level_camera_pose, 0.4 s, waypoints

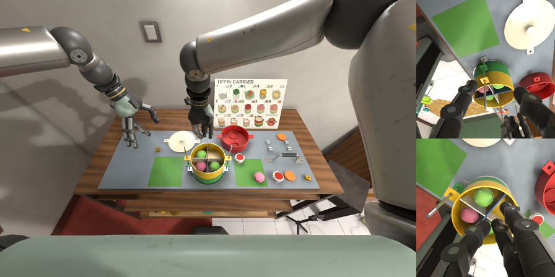R -26 448 369, 1 100 -7, 75 4 66, 0, tips 0 -3 151, 23 27 158, 0 15 157, -23 28 158. L -235 418 378, 36 93 -10, 42 -6 90, 45, tips 0 44 145, 23 -92 137, 0 -18 157, -23 -92 137. Base. Head 0 52. Camera 700, 0 79 61, 100 0 0
R493612342501600493575504566000t500500500i500500500m500500500r500500500 L441604345536593490542494590045t500500500i500500500m500500500r500500500 B500500500 E500500

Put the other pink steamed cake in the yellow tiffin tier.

R501610340501600493597501525005t500494502i500502500r500503500 L441604344536593490542494590046r500500501 B499500500 E501500
